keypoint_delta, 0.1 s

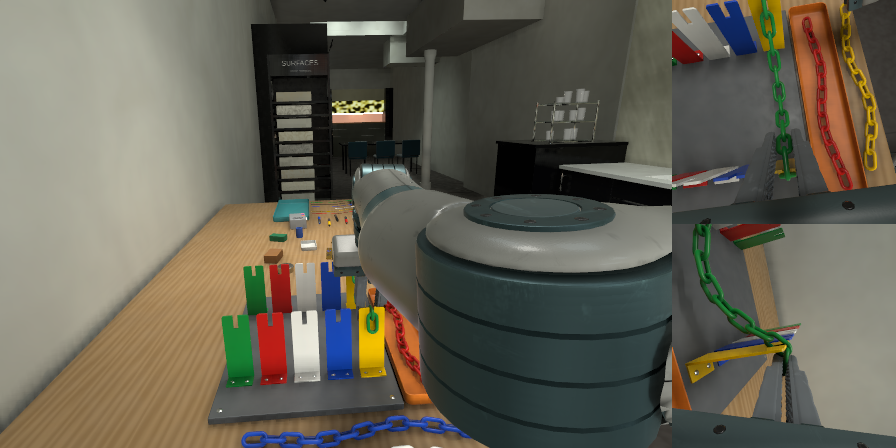R 30 315 817, -98 16 -14, -20 -93 32, 6. L 50 329 600, -3 92 40, 100 0 7, 20. Camera 437, -1 27 96, 100 3 0

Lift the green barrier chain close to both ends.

R499498499500496502502504500 L501503482492482533504483534
